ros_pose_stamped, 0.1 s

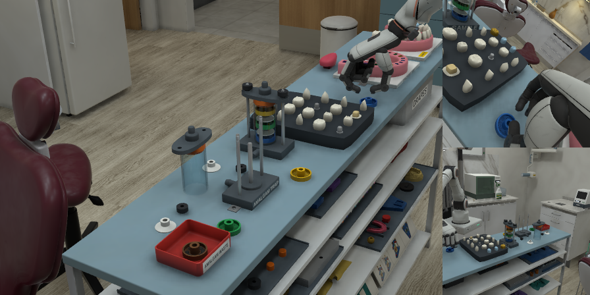R 411 -514 32, 1 6 -100, 99 -12 0, 11, tips 24 44 155, 25 90 157, 9 62 105, -14 57 94, -30 55 85. Base. Camera 558 1311 802, 14 -88 -46, -99 -13 -5
pose: {position: {x: 0.4105, y: -0.5142, z: 0.0323}, orientation: {x: -0.748, y: -0.663, z: -0.023, w: 0.021}}
gripper: {position: 0.0113}
thumb: {thumb_x: 0.0242, thumb_y: 0.0436, thumb_z: 0.1545}
index: {index_x: 0.0247, index_y: 0.0901, index_z: 0.1570}
middle: {middle_x: 0.0093, middle_y: 0.0621, middle_z: 0.1055}
ring: {ring_x: -0.0138, ring_y: 0.0571, ring_z: 0.0936}
little: {little_x: -0.0302, little_y: 0.0554, little_z: 0.0846}
base: {forward: 0.0000, left: 0.0000, turn_left: 0.000}

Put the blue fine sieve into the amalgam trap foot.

pose: {position: {x: 0.4107, y: -0.5131, z: 0.0281}, orientation: {x: -0.747, y: -0.664, z: -0.022, w: 0.018}}
gripper: {position: 0.0115}
thumb: {thumb_x: 0.0241, thumb_y: 0.0429, thumb_z: 0.1543}
index: {index_x: 0.0246, index_y: 0.0899, index_z: 0.1568}
middle: {middle_x: 0.0092, middle_y: 0.0622, middle_z: 0.1057}
ring: {ring_x: -0.0139, ring_y: 0.0571, ring_z: 0.0935}
little: {little_x: -0.0299, little_y: 0.0554, little_z: 0.0847}
base: {forward: 0.0001, left: 0.0000, turn_left: 0.000}
